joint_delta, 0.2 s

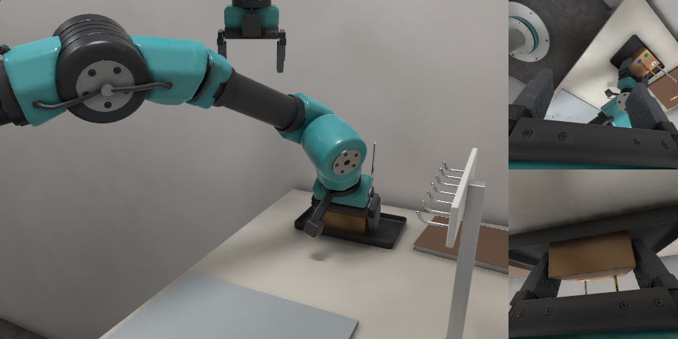R joints -18 75 47 2 38 -42, 858 66 25, 31 44 -84, -81 58 0, 89. L joints -19 38 79 -26 74 -68, 687 159 301, 1 11 -99, 99 -12 -1, 94. Camera 584 -741 392, 11 94 -31, 99 -12 -1

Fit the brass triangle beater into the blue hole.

R500491513501496499500
